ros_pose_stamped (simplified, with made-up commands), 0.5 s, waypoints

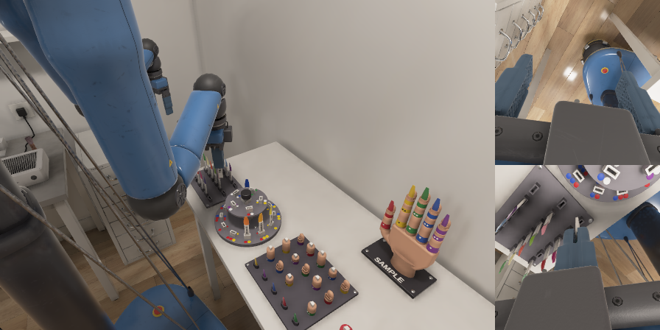R 362 -32 159, 0 0 -100, -73 -69 0, 2. L 444 425 173, 0 0 -100, 9 -100 0, 94. Base. Camera -40 -596 634, 55 60 -58, 71 -70 -5
right_pose: {position: {x: 0.3624, y: -0.0319, z: 0.1589}, orientation: {x: -0.919, y: 0.394, z: 0.002, w: 0.001}}
right_gripper: {position: 0.0022}
left_pose: {position: {x: 0.4439, y: 0.4252, z: 0.1730}, orientation: {x: -0.999, y: -0.043, z: 0.000, w: 0.001}}
left_gripper: {position: 0.0937}
base: {forward: 0.0000, left: 0.0000, turn_left: 0.000}

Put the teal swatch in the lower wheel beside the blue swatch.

right_pose: {position: {x: 0.3912, y: -0.0676, z: 0.1582}, orientation: {x: -0.993, y: -0.116, z: 0.002, w: 0.000}}
right_gripper: {position: 0.0002}
left_pose: {position: {x: 0.4437, y: 0.4251, z: 0.1731}, orientation: {x: -0.999, y: -0.043, z: 0.000, w: 0.002}}
left_gripper: {position: 0.0940}
base: {forward: -0.0001, left: 0.0000, turn_left: 0.000}
